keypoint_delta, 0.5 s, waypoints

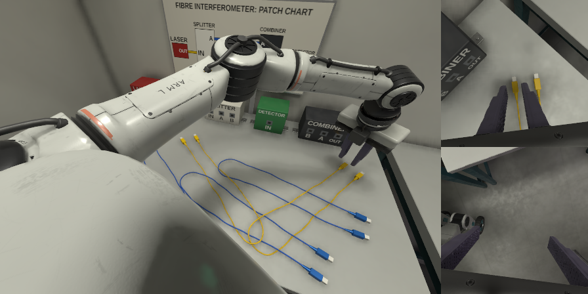R 534 221 -315, 0 100 0, 71 0 -71, 128. L 389 403 358, 26 95 17, 55 0 -83, 27. Base. Head 45 45. Camera 454, 0 71 71, 100 0 0

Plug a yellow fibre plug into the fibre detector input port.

R500501501 L501534499485500523515500478 B500500500
